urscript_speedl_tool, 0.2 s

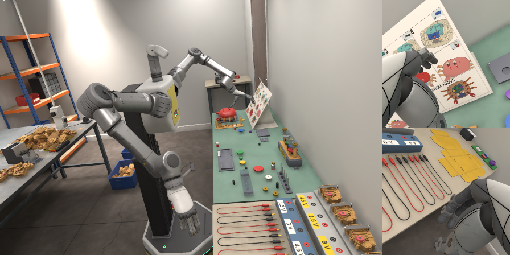R -94 638 647, 0 100 0, 36 0 -93, 22, tips 15 31 134, 26 70 136, 7 70 135, -11 43 71. L 302 633 1794, 0 100 0, -100 0 -10, 104, tips 6 38 115, 25 -142 112, 7 -143 113, -11 -143 109. Base. Camera 807, -6 38 92, 99 15 0

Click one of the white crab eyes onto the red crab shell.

speedl(in_tool([-0.005, 0.009, 0.007, 0.00, 0.00, 0.00]), a=5) # right
rq_move(199) # right
set_thumb([0.000, 0.000, 0.000]) # right
set_index([0.000, 0.000, 0.000]) # right
set_middle([0.000, 0.000, 0.000]) # right
set_ring([0.000, 0.000, 0.000]) # right
speedl(in_tool([0.008, 0.002, -0.003, 0.00, 0.00, 0.00]), a=5) # left
rq_move(0) # left
set_thumb([0.000, 0.000, 0.000]) # left
set_index([0.000, 0.000, 0.000]) # left
set_middle([0.000, 0.000, 0.000]) # left
set_ring([0.000, 0.000, 0.000]) # left
set_base([0.000, 0.044, 0.05])
